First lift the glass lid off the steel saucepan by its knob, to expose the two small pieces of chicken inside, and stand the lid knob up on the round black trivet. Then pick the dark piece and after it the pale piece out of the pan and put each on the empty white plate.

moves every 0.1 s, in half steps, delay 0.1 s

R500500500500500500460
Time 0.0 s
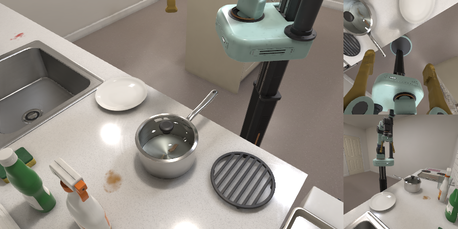C546 R496577426500600500490500600100e542520447

R504512493500496500460
R509532482500488500460
R516554467500480500500
R522570455498474499460
R525580450498472499482
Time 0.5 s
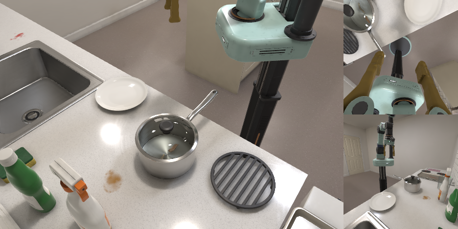C546 R499587420500600501478499597052e542520445

R526584448500470500500
R526584448499470502500
R526584448497468501500
R526584448497468501500
R526584448498470499500
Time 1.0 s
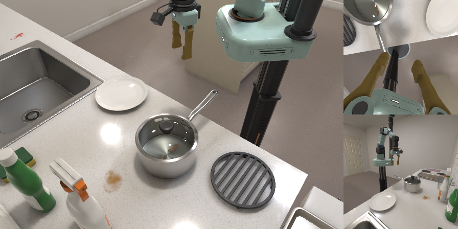C546 R505607408500600501454499589050e539523438

R524584447498470499500
R524584447497470501500
R523582448497470501500
R523578453497472501500
R519566460498476499500
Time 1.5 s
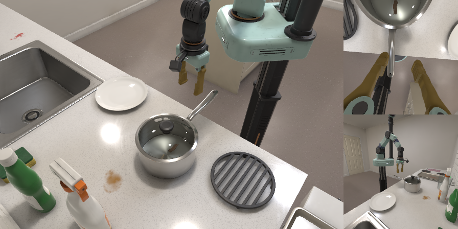C546 R512629395500600501433499574050e534533424

R515548469498482499500
R507528481497488501500
R503512492
hold
hold
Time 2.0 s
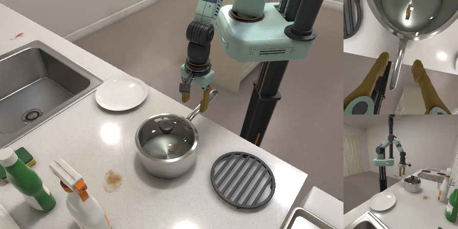C546 R514638389500600500424500565050e533541417

hold
R496518495
R494538491498498499500
R492552490
R494554491500498500500
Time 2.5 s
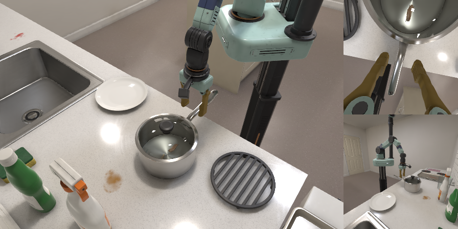C546 R514643388500600500424501565050e532544416

R496546495
R498532499
R500516500
hold
hold
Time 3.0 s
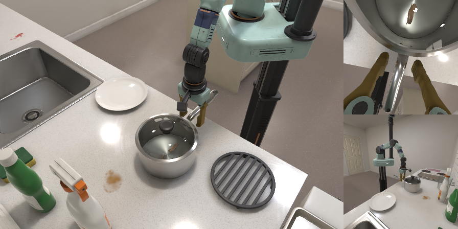C546 R513652387500600500423500564050e530552412

R502500501500500500460
R500500500500500500460
R500500500500500500460
hold
R499500502500500500460
R499498502500500500471
hold
